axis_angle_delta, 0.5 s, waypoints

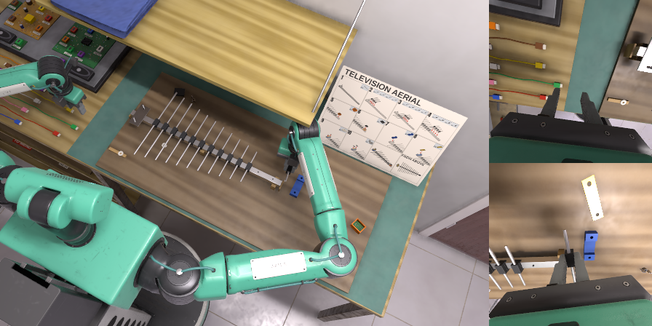R 567 -357 92, -18 -1 -98, 15 -99 -2, 15. L 412 383 122, 1 0 -100, 1 -100 0, 40. Base. Camera 8 -413 1343, 37 15 -92, 45 -89 4

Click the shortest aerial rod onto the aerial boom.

right position: -3.5 8.1 -0.4; rotation: -0.15 0.44 -0.88 8.1; gripper: 0.0
left position: 0.0 0.0 0.0
base: 0.0 0.0 0.0
